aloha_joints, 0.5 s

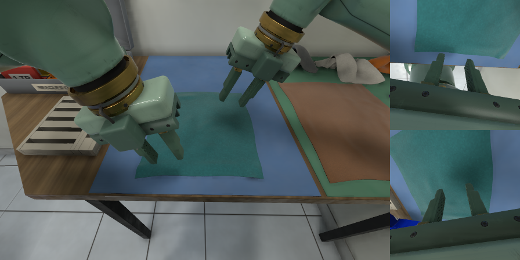R joints 122 34 -72 101 -113 110 34, 593 -84 76, 3 33 -94, 1 -94 -33, 38. L joints 121 32 -69 127 -110 109 63, 455 50 66, -1 -29 -96, 0 -96 29, 37. Torso joints 37. Base. Head 0 49. Camera 307 0 295, 66 0 -75, 0 -100 0
[2.118, 0.566, -1.196, 2.219, -1.926, 1.901, 1.091, 0.34, 2.130, 0.598, -1.263, 1.763, -1.969, 1.920, 0.588, 0.35, 0.037, 0.000, 0.000, 0.000, 0.000, 0.852]

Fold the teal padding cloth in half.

[2.233, 0.316, -1.360, 2.049, -1.986, 2.006, 1.108, 0.37, 2.257, 0.239, -1.494, 1.291, -2.080, 1.994, 0.417, 0.37, 0.037, 0.000, 0.000, 0.000, 0.000, 0.850]
